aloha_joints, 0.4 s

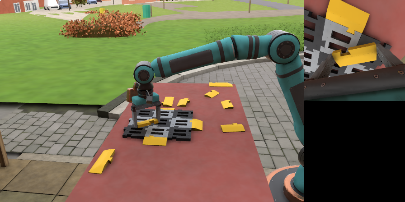R joints -15 20 84 0 76 63, 824 206 869, -1 0 -100, 75 67 -1, 99. Base. Camera 468 1278 1407, 27 -89 -37, -96 -28 -4
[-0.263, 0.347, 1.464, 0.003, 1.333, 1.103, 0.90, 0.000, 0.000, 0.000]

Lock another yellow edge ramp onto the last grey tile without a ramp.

[-0.152, 0.505, 1.259, -0.002, 1.379, 0.246, 0.80, 0.000, 0.000, 0.000]
